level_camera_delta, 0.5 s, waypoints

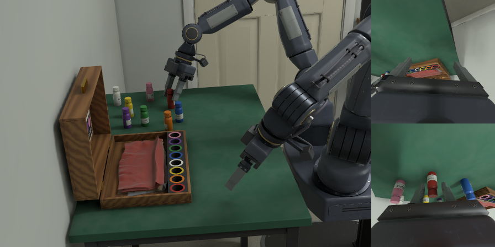R -90 685 1553, -38 88 -29, 60 0 -80, 44. L 95 624 958, -46 85 25, -48 -1 -87, 110. Base. Camera 734, -3 46 89, 100 6 0

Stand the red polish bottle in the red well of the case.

R499506500499499500496 L499500500500500500500 B500501501
